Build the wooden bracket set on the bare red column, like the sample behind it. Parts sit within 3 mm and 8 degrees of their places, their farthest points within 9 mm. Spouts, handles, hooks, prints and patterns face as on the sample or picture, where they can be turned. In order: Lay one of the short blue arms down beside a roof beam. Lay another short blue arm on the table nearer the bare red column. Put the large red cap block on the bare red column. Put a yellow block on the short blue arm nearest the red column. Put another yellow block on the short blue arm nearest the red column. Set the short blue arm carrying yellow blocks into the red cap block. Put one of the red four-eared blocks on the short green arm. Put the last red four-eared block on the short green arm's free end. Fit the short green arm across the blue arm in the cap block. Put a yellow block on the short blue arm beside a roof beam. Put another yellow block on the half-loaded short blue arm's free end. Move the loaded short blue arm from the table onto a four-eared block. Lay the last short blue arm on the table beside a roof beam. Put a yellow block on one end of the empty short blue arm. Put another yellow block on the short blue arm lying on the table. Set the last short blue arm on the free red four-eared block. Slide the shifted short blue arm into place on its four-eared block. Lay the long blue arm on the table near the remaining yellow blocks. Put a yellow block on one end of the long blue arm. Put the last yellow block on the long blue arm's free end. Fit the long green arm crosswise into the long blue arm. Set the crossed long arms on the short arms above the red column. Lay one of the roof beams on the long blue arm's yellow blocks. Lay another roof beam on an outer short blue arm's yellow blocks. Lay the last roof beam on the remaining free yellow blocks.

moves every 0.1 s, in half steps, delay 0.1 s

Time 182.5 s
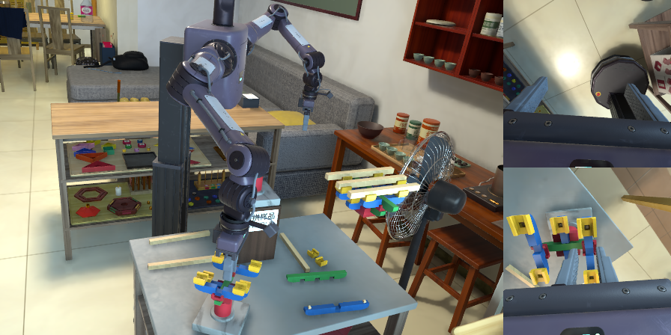C525 R506667463500600500474500403025e470570522 L581657722500600500485500401110e536547767

R526482567
R529494578499500499500e469474508
R529504578
R523518564
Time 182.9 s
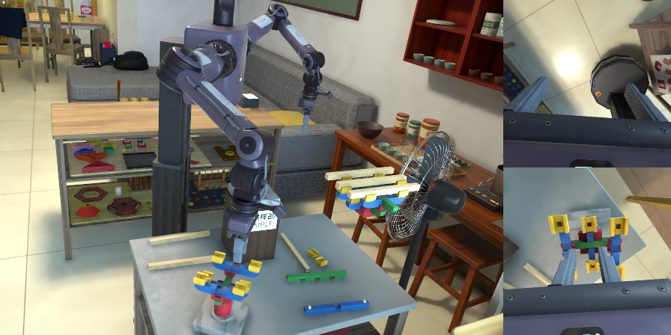C525 R512664478500600500474500403031e463563523 L581657722500600500485500401110e536547767

R515530544
R510532524
R501526510
R496514504
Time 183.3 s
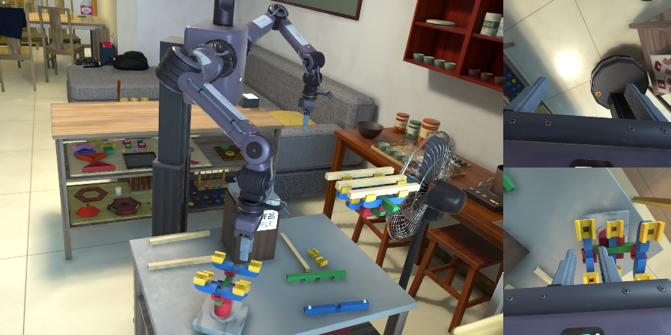C525 R516670486500600500474500403031e463563524 L581657722500600500485500401110e536547766

hold
hold
R500496503
R501500501
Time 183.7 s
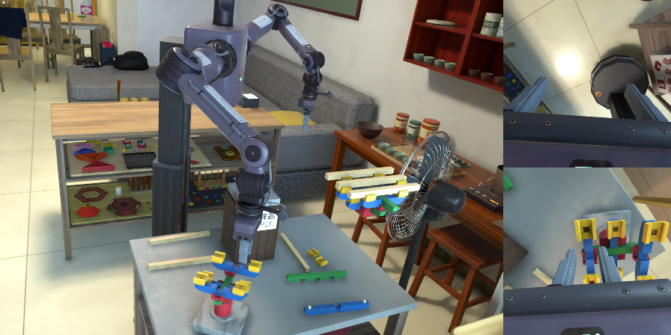C525 R515672486500600500474500403031e463563523 L581657722500600500485500401110e536547767

R500514500500498500500
R499530499
R497536500500498500500
R499532501500498500469
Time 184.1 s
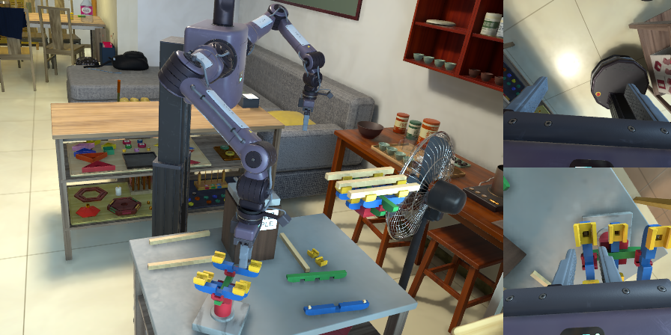C525 R515676485500600500475500403031e465565523 L581657722500600500485500401110e536547766

R497522503
R497512503
R497506503
hold
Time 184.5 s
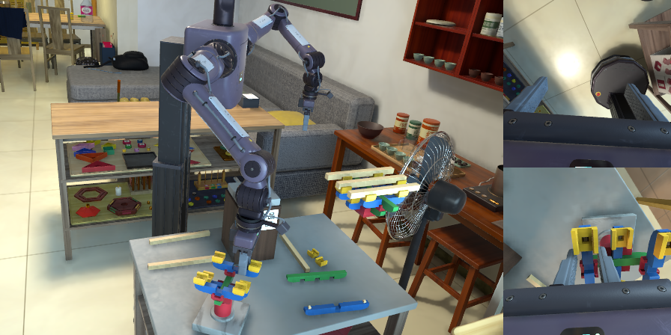C525 R515681485500600500476500403021e467567522 L581657722500600500485500401110e536547767

hold
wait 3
R494496503
R490496504
R486496505
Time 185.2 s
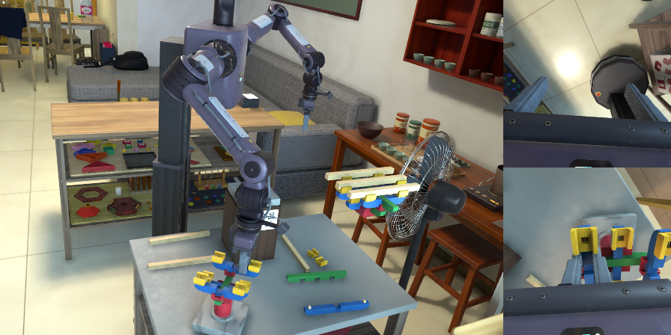C525 R515681485500600500476500403014e467567522 L581657722500600500485500401110e536547766

R484498507
R489498506
R494498503
hold
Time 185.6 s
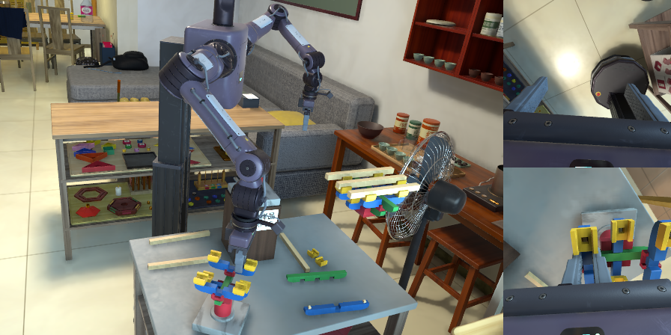C525 R512681486500600500476500403014e465566523 L581657722500600500485500401110e536547766

hold
hold
R497498503500500500511
hold
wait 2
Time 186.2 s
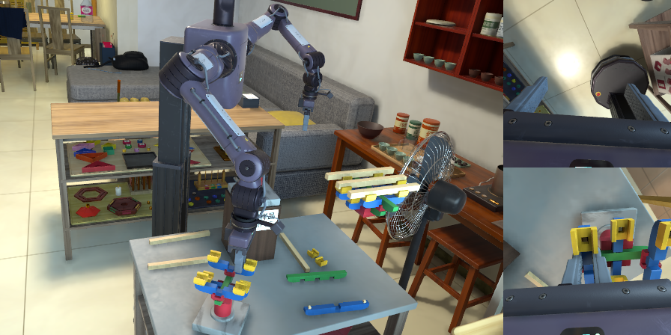C525 R512681486500600500476500403019e465566523 L581657722500600500485500401110e536547766

hold
hold
R500498503
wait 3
R499474501
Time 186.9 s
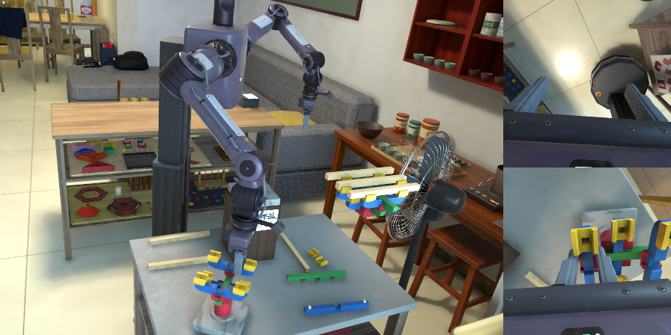C525 R512681486500600500476500403025e465566523 L581657722500600500485500401110e536547766

R499452501
R497448503
R500452503499500499506
R517458497500496494500
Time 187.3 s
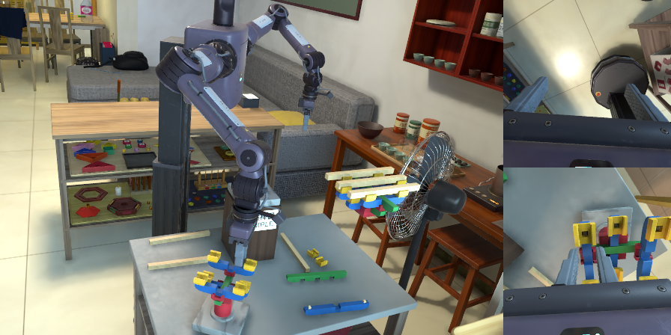C525 R512674486500600500476500403025e463562524 L581657722500600500485500401110e536547766

R538468491500490489500
R564492482500484483500
R585514478500478477500
R592528477500478475500
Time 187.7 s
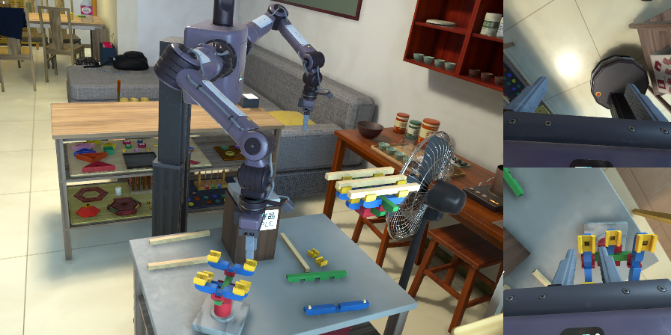C525 R521667484508600500483502402031e463562524 L581657722500600500485500401110e536547766

R591532478499478476500
R586538485499478476500
R584542491499478476500
R582546501499478476500
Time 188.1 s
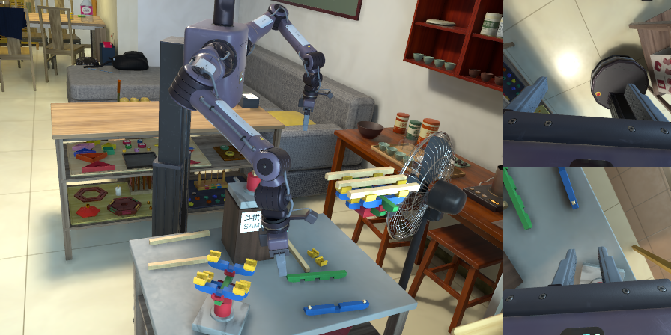C525 R542675479526596504501504400031e473574522 L581657722500600500485500401110e536547767

R580548514499478473500
R578550525499478473500
R575548533497480477500
R573548540499488484500
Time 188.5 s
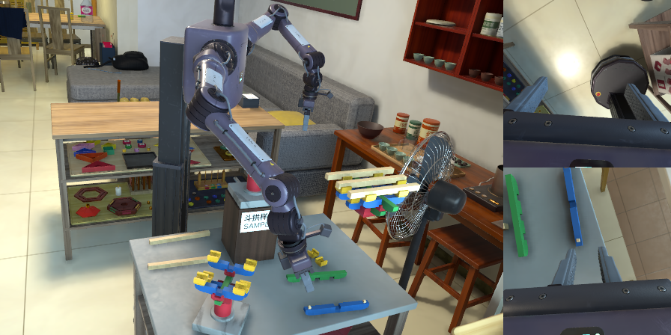C525 R560687481543590510519502402031e483587523 L581657722500600500485500401110e536547767

R567548540499496493500
R556546537
R544540530500500500500
R525532520
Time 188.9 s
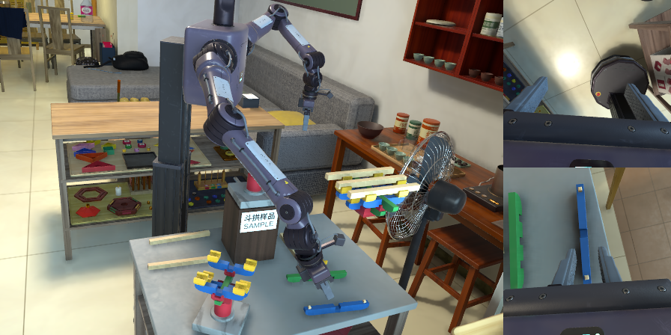C525 R575698489549587512525500403031e495597528 L581657722500600500485500401110e536547767

R513524513
hold
R499500504
R497498503
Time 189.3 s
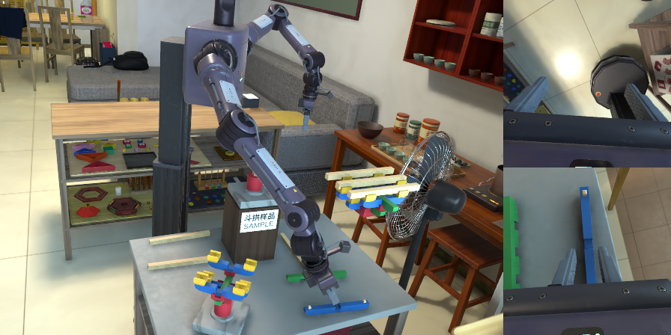C525 R580704492548587512525500403031e502602532 L581657722500600500485500401110e536547767

hold
hold
R497514500
R496530499
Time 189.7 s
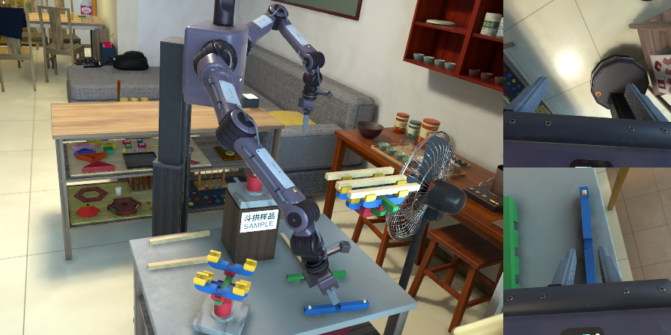C525 R580704492548587512524500403031e502602532 L581657722500600500485500401110e536547767

R499534501e549530539
R499532501500500500469e546530542
R499520501e535526536
R497510503e522520526
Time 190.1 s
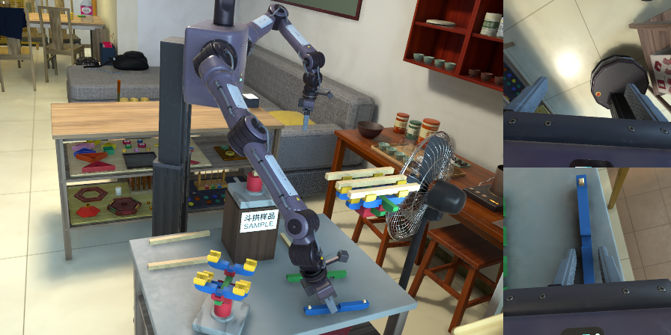C525 R580712491548587513525501403031e511608539 L581657722500600500485500401110e536547767

Re511512514
hold
hold
hold
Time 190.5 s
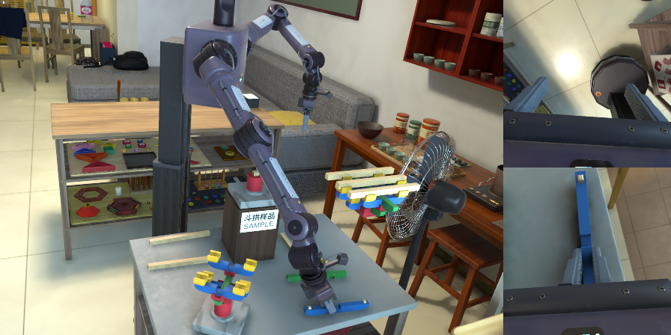C525 R580713491549586513525500403014e514610542 L581657722500600500485500401110e536548767

R496490504e480482477
R496476504e461466457
R494456503e454460453
R493444504500498500500
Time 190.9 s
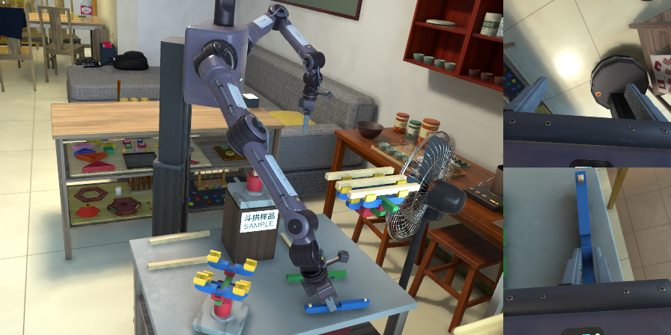C525 R580710491548587512524500403014e509606537 L581657722500600500485500401110e536547767

R487440510497492500500
R479448521496486501500
R460472536493478504500
R451494553491470506500
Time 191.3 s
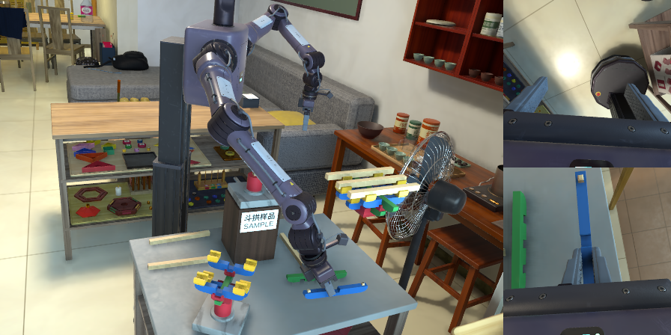C525 R576699494546588513532498405014e496596528 L581657722500600500485500401110e536547767

R462498576493470504500
R482488596494474503500
R497480603491480506500
R510474602489486506500
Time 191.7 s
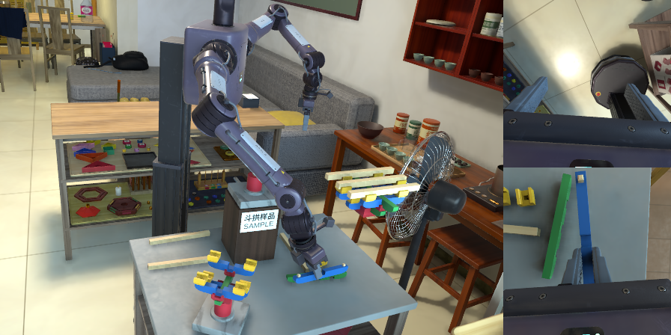C525 R570698511540590517551493414014e486589524 L581657722500600500485500401110e536547767

R519470599489492506500
R522470596487498507500
R522468594487504507500
R522468594490510507500
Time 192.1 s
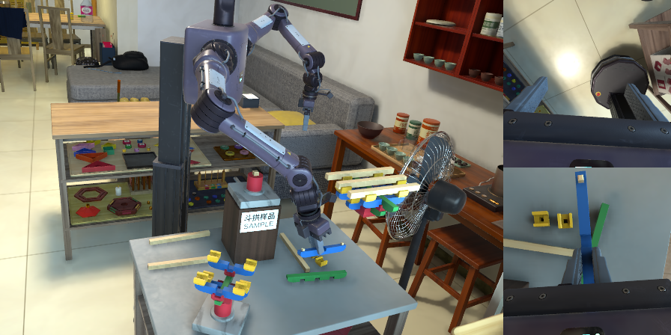C525 R574691533535593509555488417014e485586523 L581657722500600500485500401110e536547767

R522470594490514507500
R520470592489518506500
R517474592487522504500
R515480586486528505500
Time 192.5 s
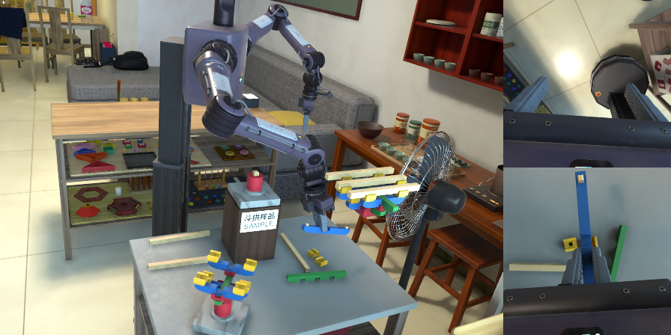C525 R579685553531595497545483413014e492590525 L581657722500600500485500401110e536547767

R509486569486532503500e576532535
R501492552486532500500e570520535
R494500534486534497500
R491504523489534494500
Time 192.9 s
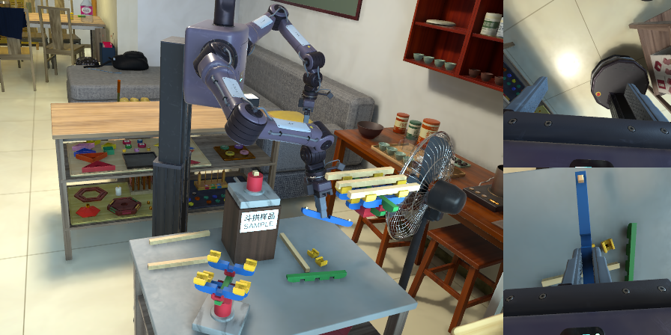C525 R581683568527594480524473407014e507596531 L581657722500600500485500401110e536547767

R493508518494534491500
R494512520500532489500
R494516520503532486500
R498518518504532484500
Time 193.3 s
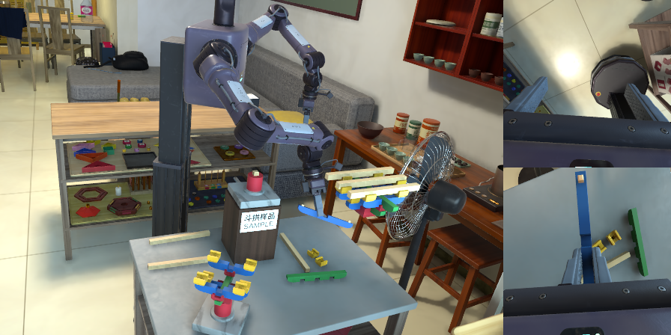C525 R579685572527592470498470405014e514602537 L581657722500600500485500401110e536547767

R501520518507532485500
R500522517507532485500
R501522518509530483500
R504524518509530483500
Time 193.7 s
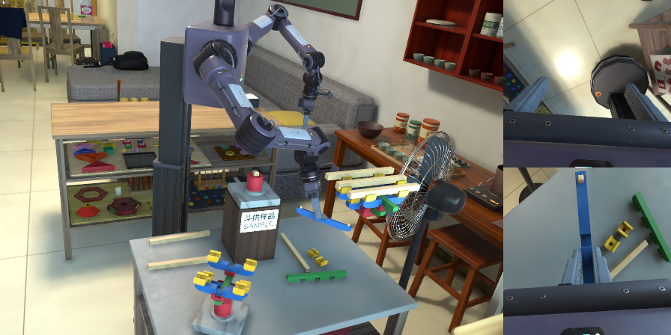C525 R580690577530590467471476407014e515606540 L581657722500600500485500401110e536547767

R505526517509530483500
R504526516509530483500e493528515
R503526514509530483500
R503526511510530485500
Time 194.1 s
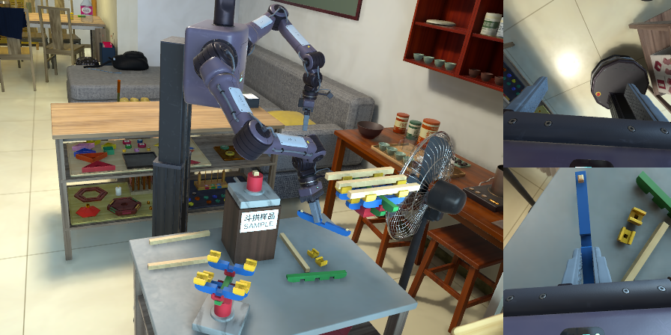C525 R581696580533588466447487416014e514612544 L581657722500600500485500401110e536547767

R503520509509526486500
R501516507507522487500
R500518506506514492500
R500518503504506496500
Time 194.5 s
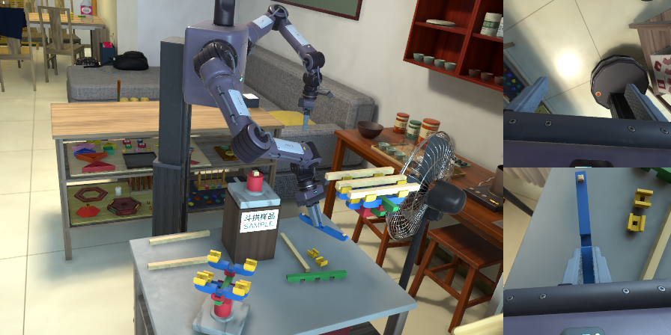C525 R582701582535587465431498427014e512616546 L581657722500600500485500401110e536547767

R499510501
hold
R499498499499502499500
hold
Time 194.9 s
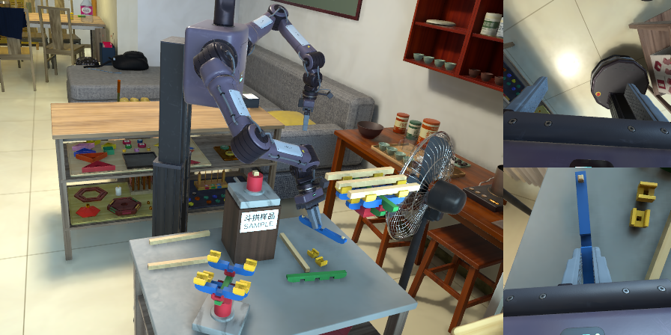C525 R583703583536586465430500429014e513616546 L581657722500600500485500401110e536547767

R497498500500500500500
R497502500
R499518496
R500534492
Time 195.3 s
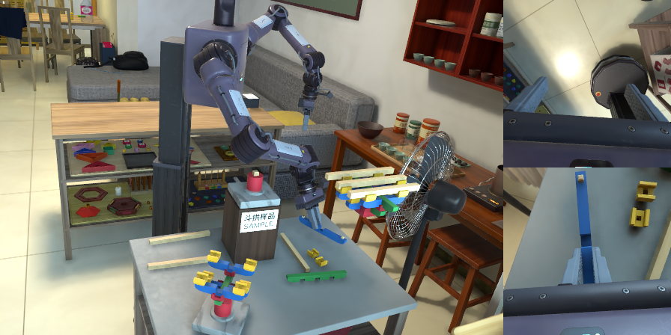C525 R582704583536587465430500429014e513616546 L581657722500600500485500401110e536547767

R499536493
R499528499
R497520500
R497512500
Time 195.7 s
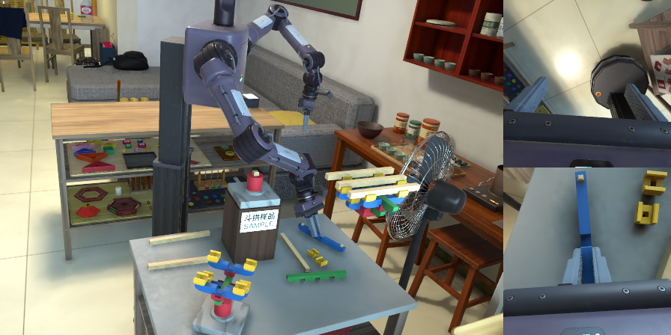C525 R583712582536587465430500429014e514616547 L581657722500600500485500401110e536547767

hold
R499500499
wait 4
R499498496
R497500494
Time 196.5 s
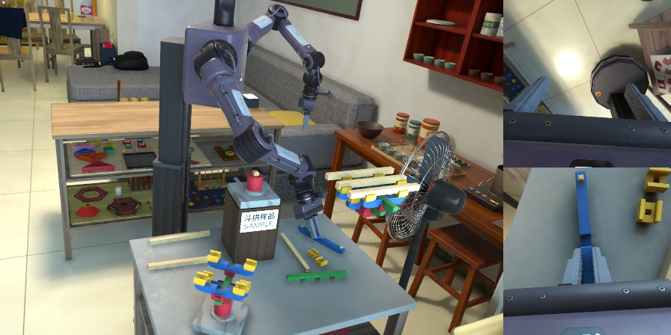C525 R583713582536587465430500429014e514617548 L581657722500600500485500401110e536547767

hold
hold
R499500499
hold
R499500499501500501511
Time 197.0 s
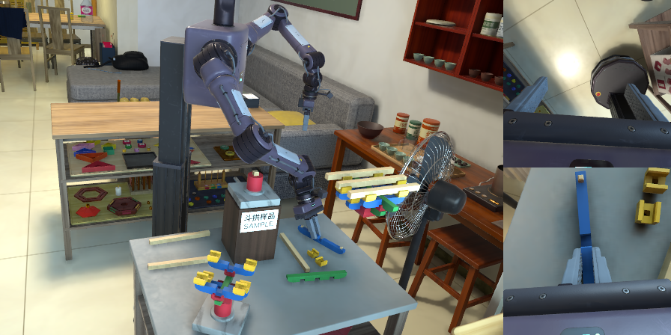C525 R583713581536586465430500429014e514616547 L581657722500600500485500401110e536547767

hold
hold
hold
hold
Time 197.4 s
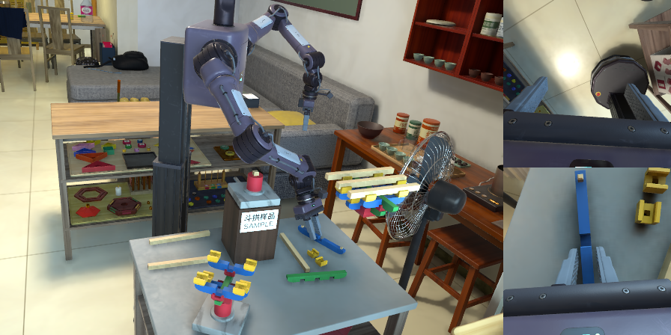C525 R583713581535587465430500429025e514616547 L581657722500600500485500401110e536547767

hold
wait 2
R499474499
R499448499500500500520
R497440494504504501500
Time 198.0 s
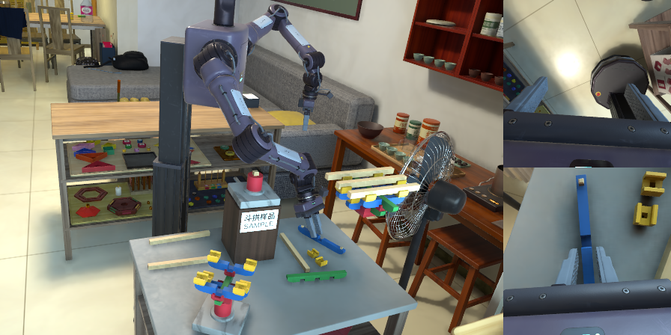C525 R583709581535587465430500429025e514616547 L581657722500600500485500401110e536547767

R496444487507508504500
R495452460507510507500
R497464433510512510500
R497480417513512510500
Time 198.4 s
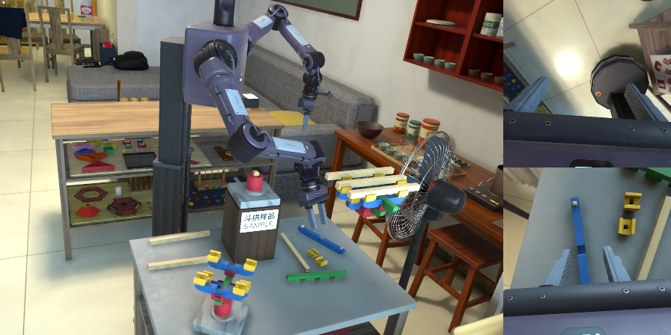C525 R582698575530590468426501433045e510615543 L581657722500600500485500401110e536547767

R495492409511512509500
R497502408511512509500
R498508412511512509500
R497518428510510507500
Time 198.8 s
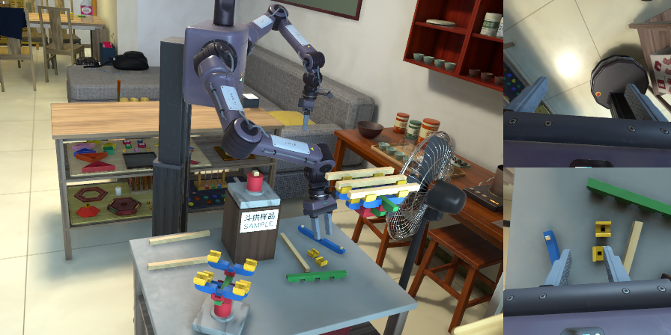C525 R582697555520594474420501441045e505609537 L581657722500600500485500401110e536547767

R496528448508508506500
R496530473504506504500
R496526493503502503500
R496514499
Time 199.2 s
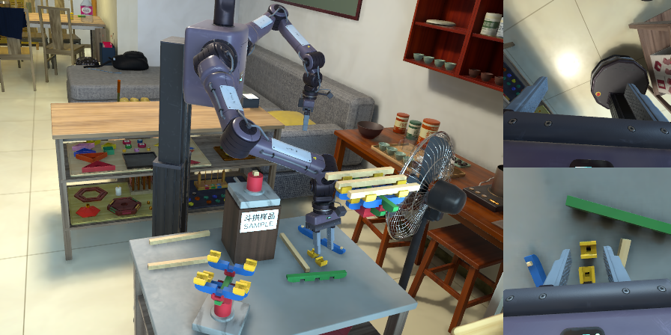C525 R582703546514597478416500445045e505608536 L581657722500600500485500401110e536547767

hold
R497498500
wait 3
R499498501
hold
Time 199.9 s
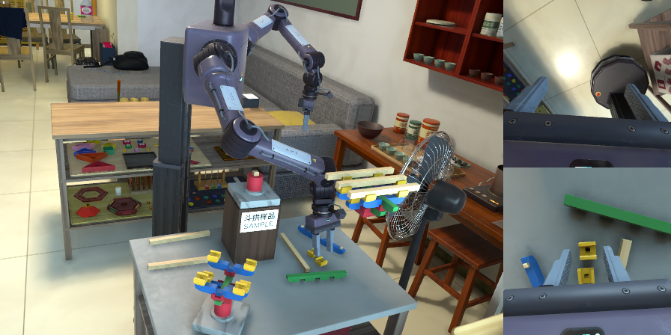C525 R582704545514597479416500445045e505609536 L581657722500600500485500401110e536547767

R497498503
hold
hold
hold
R499516499
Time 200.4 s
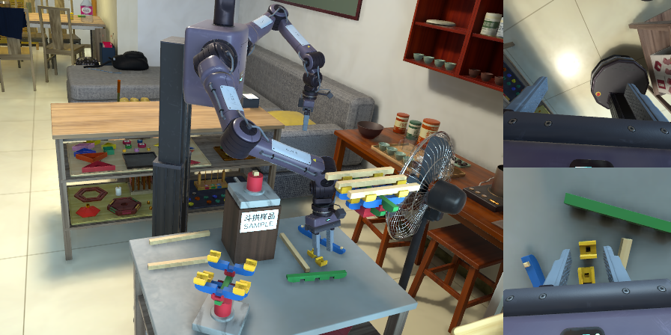C525 R581704546514597479416500445045e505609536 L581657722500600500485500401110e536547767

R499534499499502501500
R497538500
R499534501499500499460
R499524501499500499460
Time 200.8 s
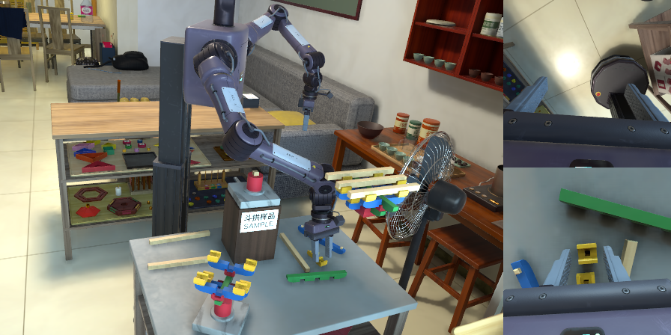C525 R581711545513597478416499446045e506611539 L581657722500600500485500401110e536547767

R497514500500500500460
R499506499
R499500501501500499471
hold
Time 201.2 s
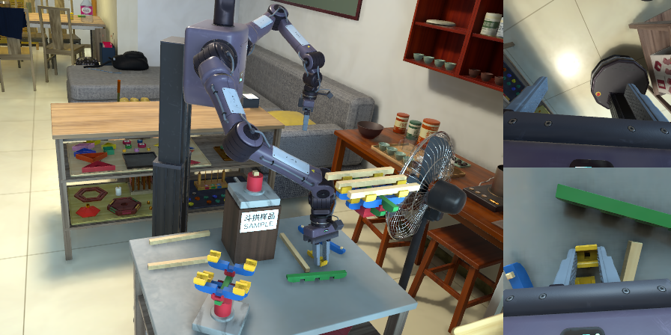C525 R581714545514597478416499446028e507612540 L581657722500600500485500401110e536547767

hold
hold
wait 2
R499488499
R499472499
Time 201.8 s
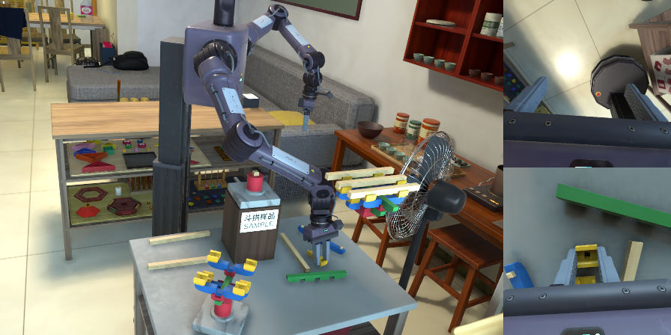C525 R581714546514597478416500446027e506612540 L581657722500600500485500401110e536547767

R499456499
R496448501
R496448507503510500500
R494452517507520501500
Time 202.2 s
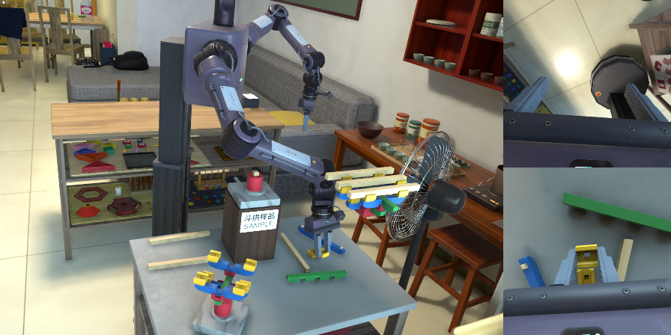C525 R581704546514597478415500447027e505609537 L581657722500600500485500401110e536547767

R490458535508526503500
R485462554511530503500
R484466563511532503500e522500512
R484468566511532503500e530492510
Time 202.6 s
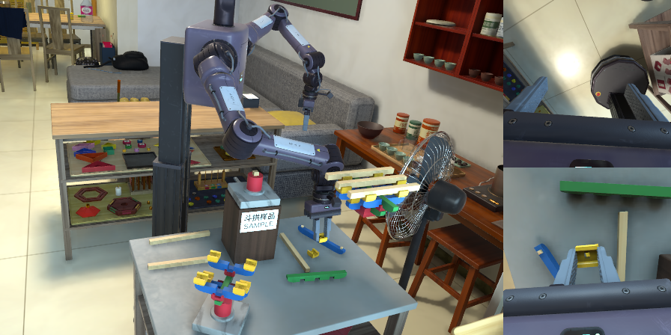C525 R579695555509598484406503466027e506609537 L581657722500600500485500401110e536547767

R488468568513534504500e534486509
R491472568514534503500e538484510
R495482569511532503500e538486513
R495496569511532503500e537490517
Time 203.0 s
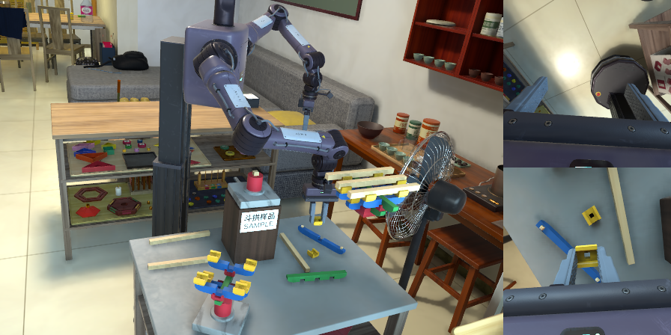C525 R577689570503600491400502491027e512606539 L581657722500600500485500401110e536547767

R498512558511530503500e530494516
R498526541510524502500e521498513
R498528524508516500500e513502510
R497522511506510500500e506502506
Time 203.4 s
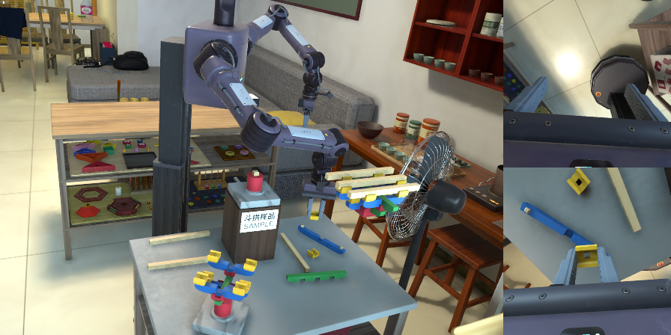C525 R577693582500600498401500511027e518605542 L581657722500600500485500401110e536547767

R497512503503506500500
hold
hold
hold
B501504500
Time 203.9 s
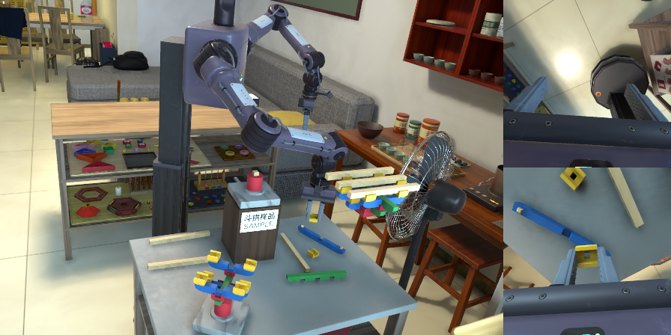C525 R577695582500600500401500515027e519605542 L581657722500600500485500401110e536547767

B503515500
B505528499
B507536499
B507534499
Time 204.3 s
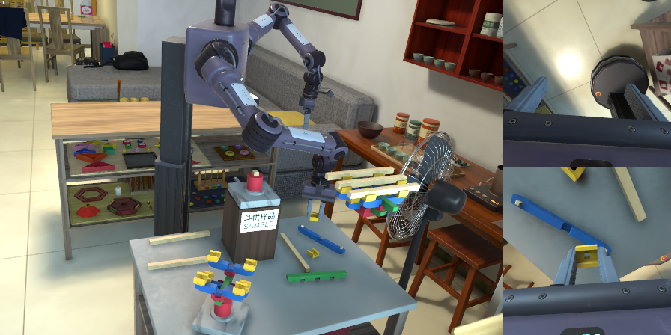C525 R578695586500600501401500515027e520605548 L583656726500600501485501401110e538547773

B504524500
hold
hold
hold
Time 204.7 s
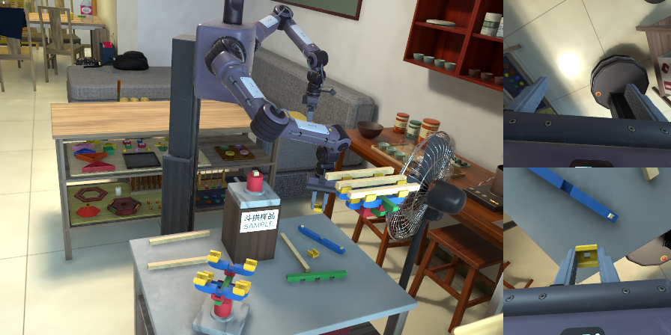C525 R583695601499600499401500515027e524605559 L587658741499600499485499401110e541547783

hold
hold
hold
hold
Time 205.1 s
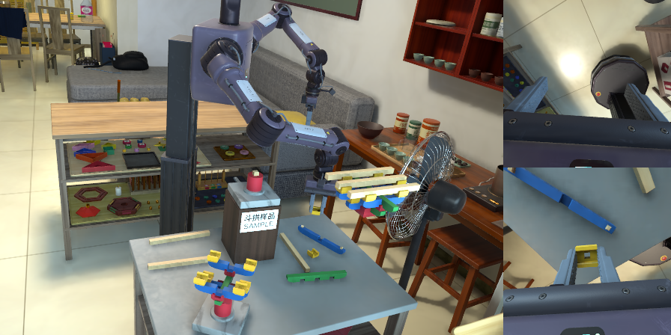C525 R582695596500600501401500515027e523605557 L586656736500600500485500401110e541547782

hold
hold
hold
R494488497496510501500e511490503
